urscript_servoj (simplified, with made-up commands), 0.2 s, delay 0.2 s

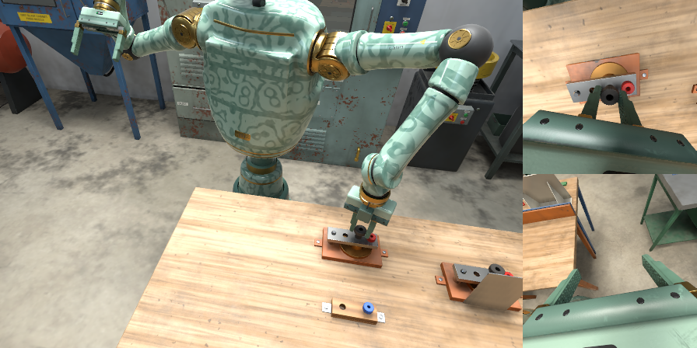R joints -1 65 59 143 -129 123 -26, 321 -373 408, 71 19 -68, 33 -94 8, 110. L joints -29 118 -15 120 -101 41 -161, 297 449 85, -1 -1 -100, 9 100 -1, 31. Torso joints 407. Base. Camera 912 454 750, -68 -34 -65, -46 89 2
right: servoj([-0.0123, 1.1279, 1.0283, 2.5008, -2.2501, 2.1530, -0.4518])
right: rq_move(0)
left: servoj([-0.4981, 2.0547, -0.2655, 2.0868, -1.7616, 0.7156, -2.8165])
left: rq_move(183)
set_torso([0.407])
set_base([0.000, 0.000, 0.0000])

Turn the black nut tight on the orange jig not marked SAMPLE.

right: servoj([-0.0122, 1.1282, 1.0258, 2.4999, -2.2507, 2.1510, -0.4512])
left: servoj([-0.4996, 2.0547, -0.2626, 2.0864, -1.7587, 0.7207, -2.8100])
left: rq_move(157)
set_base([0.000, 0.000, -0.0001])
